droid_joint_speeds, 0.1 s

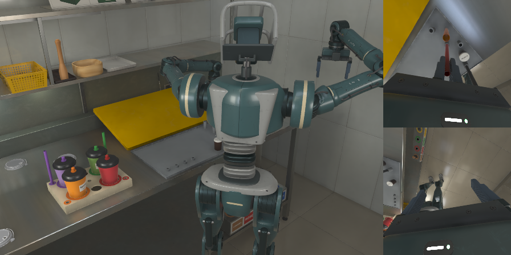R joints 130 62 -100 98 -67 113 -141, 401 -338 435, 0 0 -100, 0 -100 0, 110. L joints 100 38 -108 78 100 -79 33, 549 239 195, 0 -1 -100, -8 -100 1, 11. Torso joints 491. Base. Camera -1222 -164 902, 86 26 -43, 28 -96 -2

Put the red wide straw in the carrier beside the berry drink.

[0.01, 0.00, 0.00, -0.01, 0.00, 0.01, 0.00, 0.00, 0.24, 0.04, 0.06, 0.03, 0.12, -0.24, -0.02, 0.92, -0.003, 0.000, 0.000, 0.00]
